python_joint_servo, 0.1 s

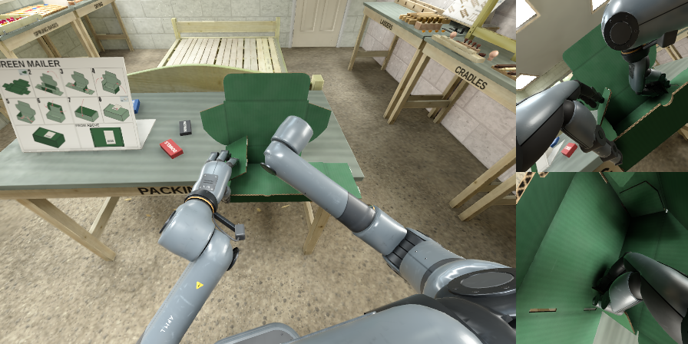R joints 20 34 -28 115 18 -94 -20, 551 -238 802, 11 -61 -78, 67 63 -40, 0, tips 16 34 124, 24 50 124, 6 48 121, -13 47 118. L joints 0 12 -48 126 -27 -51 34, 492 -39 874, 55 -25 -80, -73 32 -60, 90, tips 17 8 123, 28 -97 125, 6 -100 125, -17 -100 121. Torso joints 551. Base. Head -15 48. Camera 123 -18 1304, 65 -17 -74, -26 -97 0
right.servo_j([0.352, 0.594, -0.481, 2.010, 0.310, -1.641, -0.351])
right.gripper.move(0.000)
right.move_thumb(0.016, 0.034, 0.124)
right.move_index(0.024, 0.050, 0.124)
right.move_middle(0.006, 0.048, 0.121)
right.move_ring(-0.013, 0.047, 0.118)
left.servo_j([0.003, 0.212, -0.829, 2.196, -0.468, -0.888, 0.588])
left.gripper.move(0.090)
left.move_thumb(0.017, 0.008, 0.123)
left.move_index(0.028, -0.097, 0.125)
left.move_middle(0.006, -0.100, 0.125)
left.move_ring(-0.017, -0.100, 0.121)
torso.move(0.551)
base.move(0.000, 0.000, 0.000)
head.move(-0.260, 0.840)

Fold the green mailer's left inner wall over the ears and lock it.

right.servo_j([0.358, 0.589, -0.499, 1.968, 0.316, -1.652, -0.348])
right.move_thumb(0.021, 0.067, 0.110)
right.move_index(0.023, 0.036, 0.117)
right.move_middle(0.006, 0.047, 0.121)
right.move_ring(-0.013, 0.049, 0.119)
left.servo_j([0.059, 0.237, -0.814, 2.164, -0.406, -0.866, 0.596])
left.gripper.move(0.089)
left.move_thumb(0.017, 0.007, 0.124)
left.move_index(0.029, -0.098, 0.125)
torso.move(0.549)
